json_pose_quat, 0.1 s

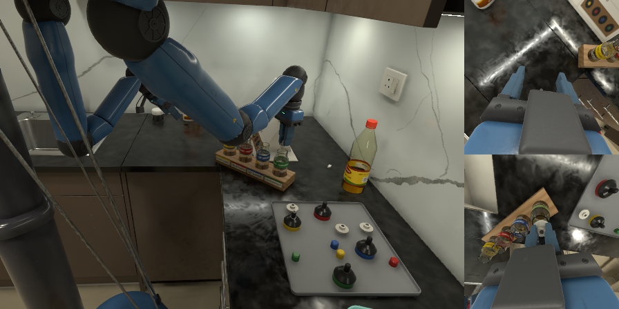R 648 -147 181, 0 0 -100, -29 -96 0, 17. L 481 309 185, 61 0 -79, 0 -100 0, 66. Base. Camera -138 -650 616, 63 61 -48, 71 -70 5
{"right": {"position": [0.648, -0.147, 0.181], "rotation": [0.002, 0.989, -0.148, -0.002], "gripper": 0.017}, "left": {"position": [0.481, 0.309, 0.185], "rotation": [0.002, 0.946, -0.001, 0.323], "gripper": 0.066}, "base": [0.000, 0.000, 0.000]}

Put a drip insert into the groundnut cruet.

{"right": {"position": [0.649, -0.145, 0.179], "rotation": [0.001, 0.989, -0.147, -0.001], "gripper": 0.013}}
